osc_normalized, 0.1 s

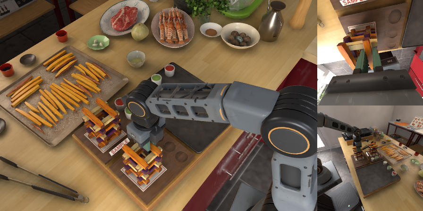R 458 -4 186, -1 1 -100, -24 -97 -1, 14. Camera 196 384 930, 31 -54 -78, -87 -49 -1

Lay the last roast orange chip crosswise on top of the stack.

[0.000, -0.001, -0.003, 0.000, 0.000, 0.000, 0.44]
